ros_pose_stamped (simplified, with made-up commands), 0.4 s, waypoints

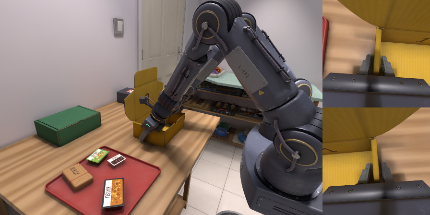R 573 -107 804, 50 0 -87, 0 -100 0, 25. L 568 101 804, 49 -1 -87, -1 -100 0, 26. Base. Camera 190 683 1226, 43 -82 -38, -88 -48 4
right_pose: {position: {x: 0.5727, y: -0.1071, z: 0.8039}, orientation: {x: -0.966, y: 0.001, z: -0.257, w: 0.001}}
right_gripper: {position: 0.0255}
left_pose: {position: {x: 0.5684, y: 0.1006, z: 0.8035}, orientation: {x: 0.967, y: -0.005, z: 0.256, w: 0.003}}
left_gripper: {position: 0.0261}
base: {forward: 0.0000, left: 0.0000, turn_left: 0.000}

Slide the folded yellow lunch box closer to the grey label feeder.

right_pose: {position: {x: 0.5687, y: -0.1074, z: 0.8269}, orientation: {x: -0.966, y: 0.002, z: -0.259, w: 0.000}}
left_pose: {position: {x: 0.5679, y: 0.1005, z: 0.8272}, orientation: {x: 0.966, y: -0.005, z: 0.259, w: 0.003}}
base: {forward: -0.0001, left: -0.0002, turn_left: 0.000}
